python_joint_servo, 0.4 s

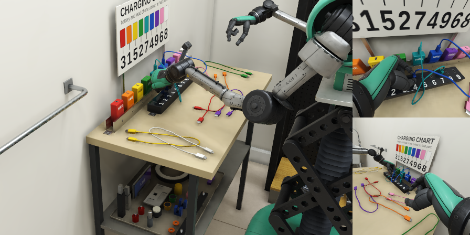R joints 4 39 15 95 100 -73 -37, 459 -303 163, 6 62 -78, 79 45 42, 14, tips 15 27 124, 15 67 126, 6 44 74, -10 40 66, -22 39 60. L joints 33 14 -30 76 36 -46 39, 609 26 58, 5 -62 -78, -100 -9 0, 2, tips 14 -36 124, 17 -60 126, 7 -45 62, -10 -43 56, -22 -42 50. Torso joints 309. Base. Camera 2 1328 744, 34 -80 -50, -91 -42 4
right.servo_j([0.067, 0.687, 0.265, 1.656, 1.752, -1.265, -0.652])
right.gripper.move(0.014)
right.move_thumb(0.015, 0.027, 0.124)
right.move_index(0.015, 0.067, 0.126)
right.move_middle(0.006, 0.044, 0.074)
right.move_ring(-0.010, 0.040, 0.066)
right.move_little(-0.022, 0.039, 0.060)
left.servo_j([0.570, 0.238, -0.521, 1.329, 0.635, -0.799, 0.678])
left.gripper.move(0.002)
left.move_thumb(0.014, -0.036, 0.124)
left.move_index(0.017, -0.060, 0.126)
left.move_middle(0.007, -0.045, 0.062)
left.move_ring(-0.010, -0.043, 0.056)
left.move_little(-0.022, -0.042, 0.050)
torso.move(0.309)
base.move(0.000, 0.000, 0.000)

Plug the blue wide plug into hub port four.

right.move_index(0.015, 0.067, 0.125)
right.move_middle(0.006, 0.044, 0.075)
right.move_little(-0.021, 0.039, 0.060)
left.servo_j([0.558, 0.238, -0.515, 1.346, 0.607, -0.810, 0.709])
left.gripper.move(0.000)
left.move_thumb(0.017, -0.063, 0.112)
left.move_index(0.021, -0.032, 0.114)
left.move_ring(-0.010, -0.043, 0.055)
